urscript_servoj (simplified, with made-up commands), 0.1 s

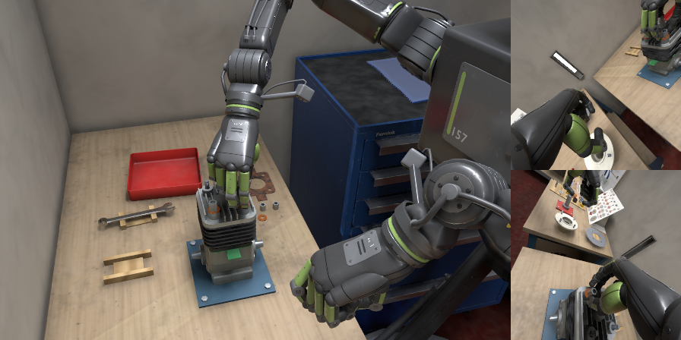R joints 128 52 -137 117 107 -27 -5, 450 -158 204, 4 4 -100, 57 82 6, 17, tips 14 31 125, 23 63 126, 6 62 125, -10 40 66, -22 39 59. L joints 100 54 -93 128 67 -68 57, 435 135 233, 0 0 -100, -92 39 0, 18, tips 17 -23 106, 17 -70 108, 6 -44 74, -10 -40 66, -21 -39 60. Torso joints 432. Base. Camera 666 440 706, -31 -76 -57, -93 38 0
right: servoj([2.2327, 0.9143, -2.3970, 2.0376, 1.8708, -0.4637, -0.0916])
right: rq_move(210)
right: set_thumb([0.014, 0.031, 0.125])
right: set_index([0.023, 0.063, 0.126])
right: set_middle([0.006, 0.062, 0.125])
right: set_ring([-0.010, 0.040, 0.066])
right: set_little([-0.022, 0.039, 0.059])
left: servoj([1.7478, 0.9452, -1.6302, 2.2306, 1.1711, -1.1823, 0.9894])
left: rq_move(206)
left: set_thumb([0.017, -0.023, 0.106])
left: set_index([0.017, -0.070, 0.108])
left: set_middle([0.006, -0.044, 0.074])
left: set_ring([-0.010, -0.040, 0.066])
left: set_little([-0.021, -0.039, 0.060])
set_torso([0.432])
set_base([0.000, 0.000, 0.0000])

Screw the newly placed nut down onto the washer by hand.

right: servoj([2.0782, 0.9593, -2.1920, 1.9596, 2.0064, -0.6378, -0.3883])
right: rq_move(211)
right: set_thumb([0.015, 0.031, 0.125])
right: set_middle([0.006, 0.063, 0.125])
right: set_ring([-0.010, 0.040, 0.065])
right: set_little([-0.021, 0.039, 0.059])
left: servoj([1.7500, 0.9460, -1.6288, 2.2308, 1.1745, -1.1838, 0.9882])
left: set_middle([0.007, -0.044, 0.074])
